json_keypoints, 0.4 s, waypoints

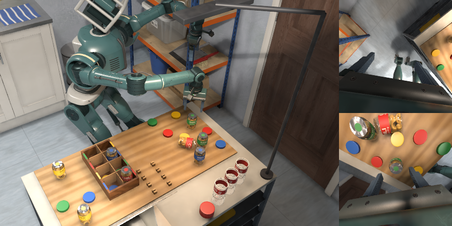R 564 -75 150, 0 0 -100, -98 -17 0, 72. L 461 264 252, 0 0 -100, 0 -100 0, 110. Base. Camera 842 -1372 1292, -22 71 -67, 94 33 4
{"right": {"points": [564.4, -75.0, 270.1, 609.7, -67.2, 150.1, 519.2, -83.2, 150.1]}, "left": {"points": [461.0, 264.4, 372.3, 461.2, 199.4, 252.3, 460.9, 329.4, 252.2]}, "base": [0.0, 0.0, 0.000]}

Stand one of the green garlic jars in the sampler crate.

{"right": {"points": [562.5, -69.6, 213.6, 608.9, -61.2, 94.1, 518.2, -76.4, 93.2]}, "left": {"points": [460.9, 264.1, 372.4, 461.1, 199.1, 252.5, 460.8, 329.1, 252.4]}, "base": [0.1, 0.0, 0.000]}
